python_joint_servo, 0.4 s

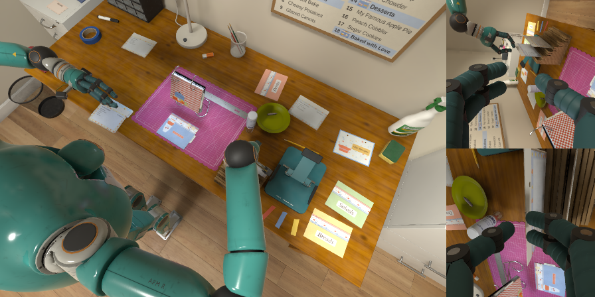R joints 73 99 -67 116 -94 64 42, 454 -401 255, 37 -1 -93, -93 4 -37, 11, tips 0 -15 145, 12 14 146, -12 13 147. L joints 55 83 -49 133 -36 26 125, 336 58 354, 7 -96 -29, -11 28 -95, 30, tips 0 24 145, 12 -23 147, -12 -23 146. Torso joints 485. Base. Camera 218 -458 948, 28 20 -94, 55 -83 -1
right.servo_j([1.277, 1.719, -1.170, 2.022, -1.636, 1.124, 0.727])
right.gripper.move(0.011)
right.move_thumb(0.000, -0.015, 0.145)
right.move_index(0.012, 0.014, 0.146)
right.move_middle(-0.012, 0.013, 0.147)
left.servo_j([0.967, 1.449, -0.848, 2.322, -0.620, 0.459, 2.176])
left.gripper.move(0.030)
left.move_thumb(0.000, 0.024, 0.145)
left.move_index(0.012, -0.023, 0.147)
left.move_middle(-0.012, -0.023, 0.146)
torso.move(0.485)
base.move(0.000, 0.000, 0.000)

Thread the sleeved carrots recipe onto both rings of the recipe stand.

right.servo_j([1.261, 1.711, -1.177, 2.021, -1.651, 1.104, 0.728])
right.gripper.move(0.012)
right.move_index(0.012, 0.013, 0.146)
right.move_middle(-0.012, 0.014, 0.146)
left.servo_j([0.973, 1.447, -0.854, 2.326, -0.626, 0.452, 2.183])
left.move_index(0.012, -0.023, 0.146)
left.move_middle(-0.012, -0.022, 0.146)
